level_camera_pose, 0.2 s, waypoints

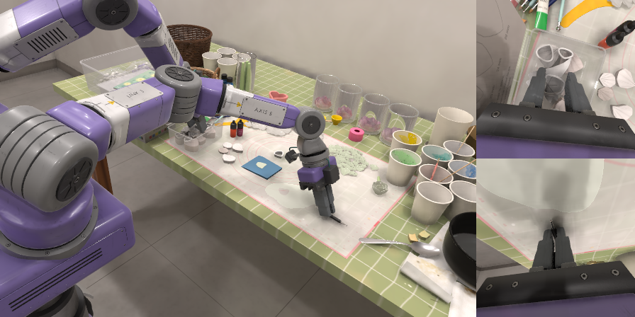R 248 612 672, 32 90 -31, 69 0 72, 8. L -93 579 990, 20 88 43, 86 5 -51, 32. Camera 629, 3 57 82, 100 -5 0
R562653418532590469569500572008 L477645498520588543586505449032

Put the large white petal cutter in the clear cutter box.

R562653418532590470569500572017 L477645498520588543586505449048
